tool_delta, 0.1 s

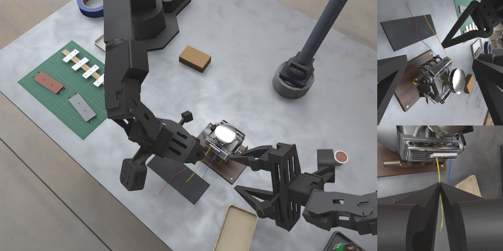R 18 551 196, 60 79 -11, 60 -54 -59, 1. L 90 508 149, -69 56 45, -20 -75 62, 66. Camera 660, -1 90 44, 100 1 0

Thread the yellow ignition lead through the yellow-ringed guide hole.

R501500501500500500499 L500500500500500500500
